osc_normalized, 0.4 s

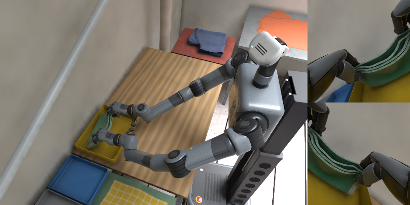R 774 -34 97, 62 -6 -79, 78 -7 62, 6, tips 17 36 124, 25 59 126, 6 59 125, -13 53 121. L 787 145 104, 63 -5 -78, -77 5 -63, 6, tips 17 -35 124, 24 -58 126, 6 -57 126, -13 -49 121. Base. Camera 335 795 1234, 14 -65 -75, -98 -20 0

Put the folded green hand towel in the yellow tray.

[-0.041, 0.006, -0.034, 0.003, 0.023, -0.025, 1.00, 0.000, 0.000, 0.000, 0.000, 0.000, 0.000, 0.000, 0.000, 0.000, 0.000, 0.000, 0.000, -0.031, 0.002, -0.045, 0.008, 0.025, -0.021, 1.00, 0.000, 0.000, 0.000, 0.000, 0.000, 0.000, 0.000, 0.000, 0.000, 0.000, 0.000, 0.000, 0.000, 0.000, 0.000]
